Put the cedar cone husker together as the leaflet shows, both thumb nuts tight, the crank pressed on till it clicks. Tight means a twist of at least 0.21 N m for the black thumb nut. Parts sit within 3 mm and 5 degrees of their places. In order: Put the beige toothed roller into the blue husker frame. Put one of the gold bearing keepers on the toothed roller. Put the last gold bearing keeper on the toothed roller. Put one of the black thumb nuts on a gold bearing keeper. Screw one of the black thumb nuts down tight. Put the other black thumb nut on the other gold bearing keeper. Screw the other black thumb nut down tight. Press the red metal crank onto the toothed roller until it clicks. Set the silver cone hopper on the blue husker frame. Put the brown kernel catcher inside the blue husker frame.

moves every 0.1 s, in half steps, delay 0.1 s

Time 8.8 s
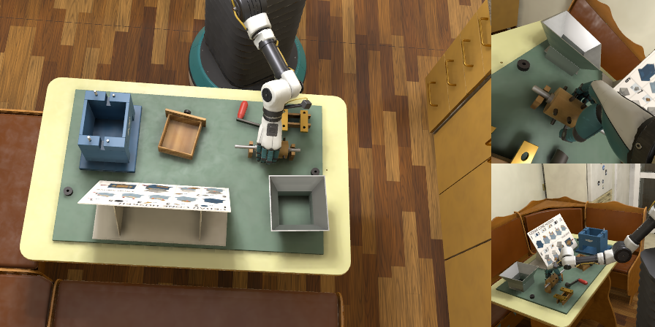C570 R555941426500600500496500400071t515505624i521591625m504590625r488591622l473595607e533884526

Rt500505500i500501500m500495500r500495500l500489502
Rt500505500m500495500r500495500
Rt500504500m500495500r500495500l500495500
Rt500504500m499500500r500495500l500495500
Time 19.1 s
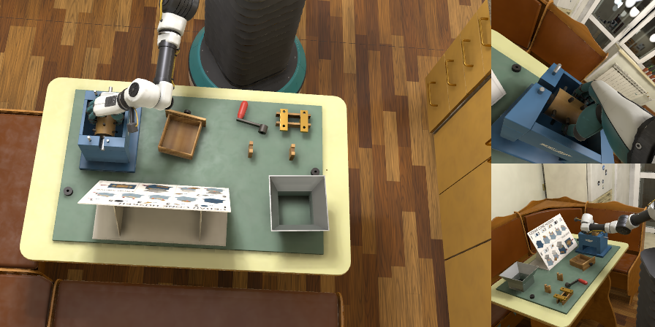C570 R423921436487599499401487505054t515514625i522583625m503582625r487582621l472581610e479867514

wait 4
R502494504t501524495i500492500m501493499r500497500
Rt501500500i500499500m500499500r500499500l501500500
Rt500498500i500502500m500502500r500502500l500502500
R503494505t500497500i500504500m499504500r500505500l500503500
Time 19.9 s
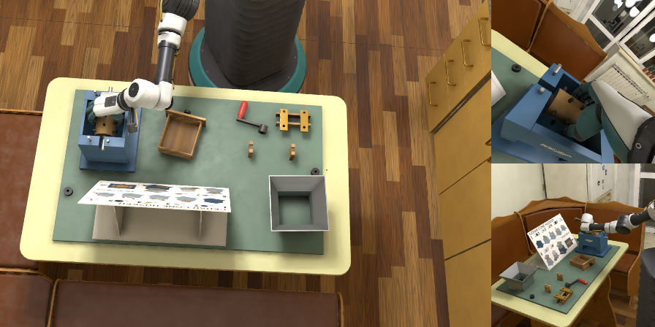C570 R423921436487599499401487505057t515511625i522584625m503582625r487582621l473581610e479866513

Rt500489499i500510500m500511500r500511500l500507500
Rt500482499i500519500m501517500r500516500l500513497
Rt500488500i499512500m501510500r500509500l500509497
Rt500491500i499500500l500507497
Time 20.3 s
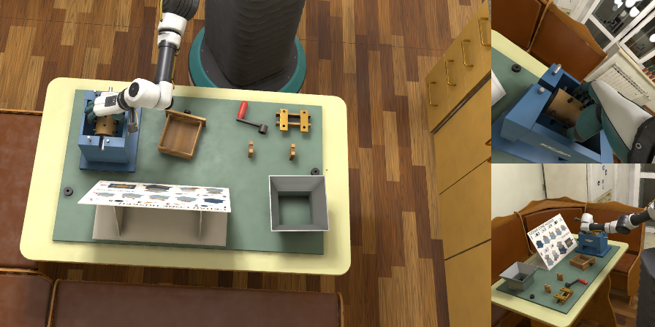C570 R423920436487599499401487505077t515503625i522598626m503592626r487594622l473591609e479867513

Rt500493499i499495499m501506499
Rt500498500i500504499m501501500r500496500l499501500
Rt501510501i500501500r500499500l499503499
Rt501520501i500495502m500498500r500501500
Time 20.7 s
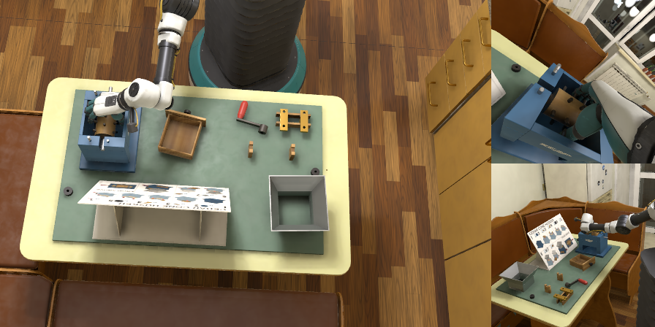C570 R423920436487599499401487505081t515499625i521598626m504592626r487596622l473595607e479867513

Rt501522499i500490502m500497499
Rt500514499m500494499r500497500l500497501
R501494506t500502499i500498500r500494500l500495502
R501492506t500495499i500501499r500493500l500495502
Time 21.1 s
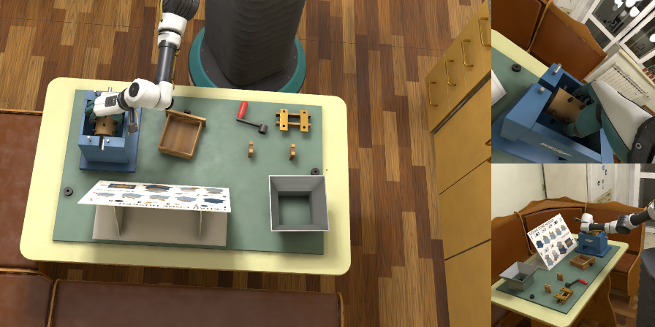C570 R423921436487599499401487505063t516514626i521595627m504589625r487596622l472596606e479867513

R501488506t499493499i500502499m500500501
R502484504t500497499i500500499m500498500r500495500l500495501
R502478504t500487499i500501499m500510500r500507500l500506498
R502474504l500507497
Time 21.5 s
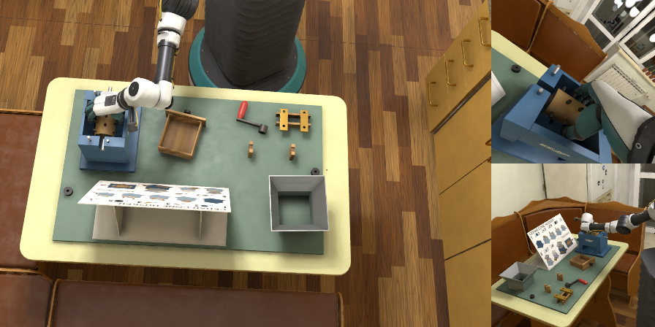C570 R423919436487599499401487505068t515508625i521595626m504586625r487588622l473589609e478867514

R502460504
R502438504
R502424504t500495500m500504500
R503428505t500499500m500501500
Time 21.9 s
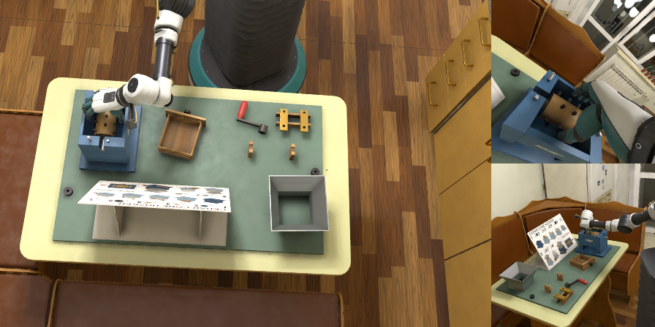C570 R423912436487599499401487505083t515498624i521596625m504596625r487597622l473594607e475866515

R502446504
R502470504m500499500
hold
hold
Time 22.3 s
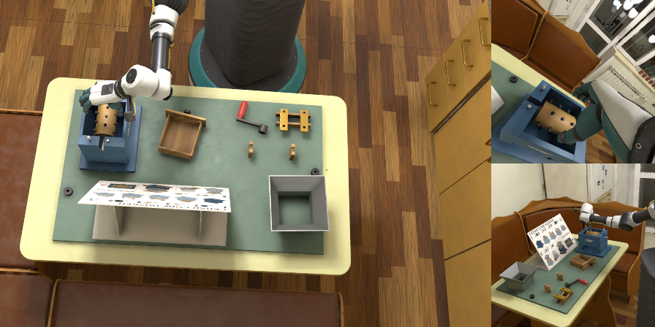C570 R423902437487599499401487505085t515497624i521596625m504597625r487597622l473594607e472864516

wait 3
Rt500499500i501502500m500501500r500499500
Rt500496500i502505500m501503500r500482498l499498501
Rt500493499i502507499m502507500r501454481l503468500
Rt500493499i502507499m502508500r502448456l506446480
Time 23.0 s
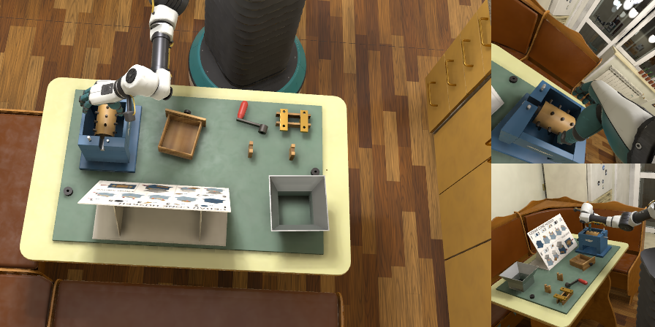C570 R423902437487599499401487505090t515494624i522600625m504599625r487583620l473591609e472864516

Rt500495499m501506500r502468451l505454456
Rr501491467l502481455
Rl500500475
Rl500503493
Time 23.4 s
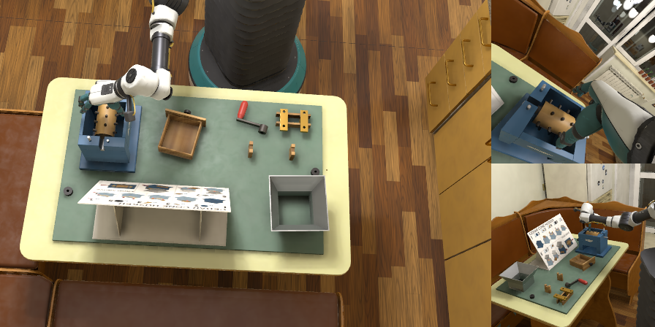C570 R423902437487599499401487505096t515488623i524606624m506606626r489540568l478537564e472864516

R504496501500498500500t500505501i500492501m500495499l501501498
R519496495501490498500t500512501i500485501m500488499
R539494487505480497500t500514501i500486500m500488500
R555494480507472495500t500512500i500489500m500487501l500500499
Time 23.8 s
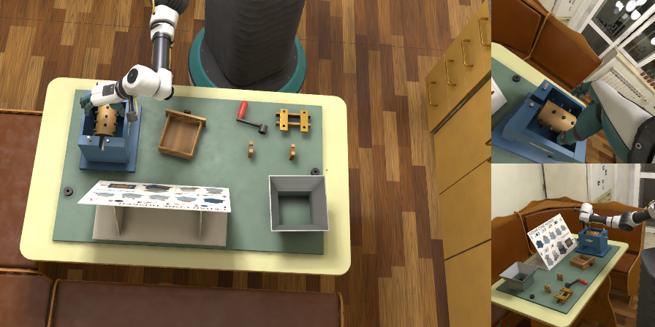C570 R425902435488599499401488500083t515497624i524594625m506597625r490540567l479539560e472864516

R563494476507466495500t500512500i500488500m500487500
R569498476508464493500t500513500i500487500m500488500
R570498477508462493500t500512500i500494500m500489500
R574498478508462493500t500512499i500495500m500494499r500500498l501500499
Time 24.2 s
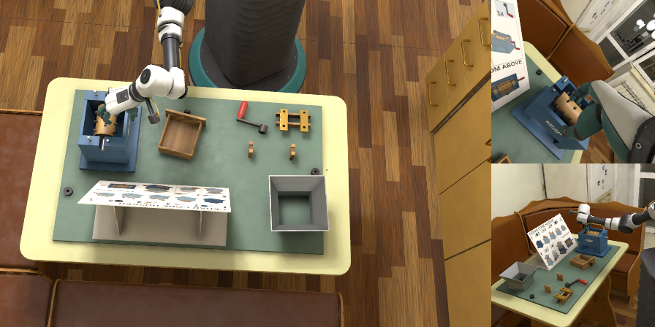C570 R440902430492600503404493473049t515514624i524578625m506580625r490540567l478539560e476867516

R578500481508462493500t500501500m500496500r500500499l501500500
R576502482509462492500t500506499i500495499m500495499
R576502482508462493500t502523495i499487498m500487497r500501498l500500498
R578502483506460492500t500507500i500497500m500497500r501500500l500500499
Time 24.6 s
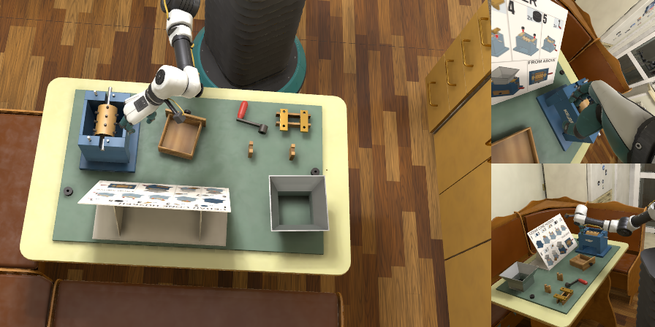C570 R453903426495600507413499451037t515522624i523573625m506573624r490540566l479539559e480870515

R578504486506460492500t499492502i500505501m501505502r500500501l500500501
R580506490506460492500t499485502i501508501
R579506492505462494500
R579506495505462494500t500497500m500501500
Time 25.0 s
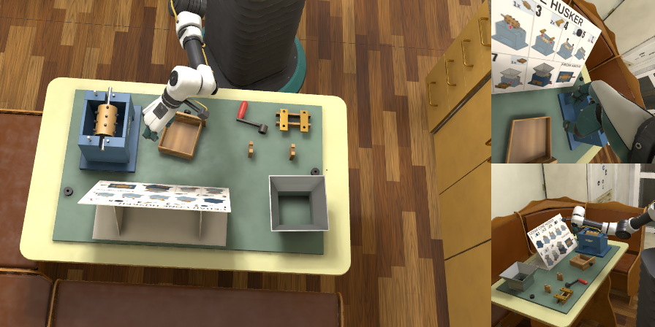C570 R469904423497599511430505429040t515520624i524575625m507575626r490540566l479539560e485872515

R579506495505460494500
R579506497505460494500
R581508499505460494500
R581508501505460494500
